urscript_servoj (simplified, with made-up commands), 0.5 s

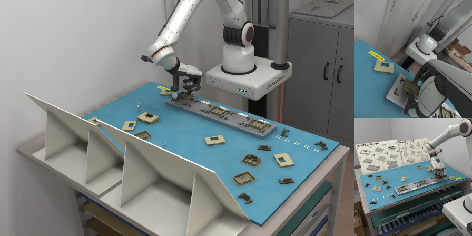R joints -3 25 101 -34 112 146, 461 7 43, -2 0 -100, -100 1 2, 23, tips 23 36 155, 24 97 156, 9 64 89, -15 61 79, -31 59 72. Torso joints 427. Base. Camera 1700 1137 904, -63 -60 -50, -66 75 -7
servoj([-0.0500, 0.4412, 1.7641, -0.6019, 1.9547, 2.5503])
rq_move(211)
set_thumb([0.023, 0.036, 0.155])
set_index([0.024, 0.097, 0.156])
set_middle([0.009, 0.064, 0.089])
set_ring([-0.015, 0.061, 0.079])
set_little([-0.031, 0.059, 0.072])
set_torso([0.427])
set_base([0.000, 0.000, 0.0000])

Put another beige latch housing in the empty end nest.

servoj([-0.0398, 0.4845, 1.7404, -0.6040, 1.9356, 2.5614])
rq_move(240)
set_thumb([0.024, 0.042, 0.153])
set_index([0.025, 0.092, 0.155])
set_little([-0.030, 0.059, 0.072])
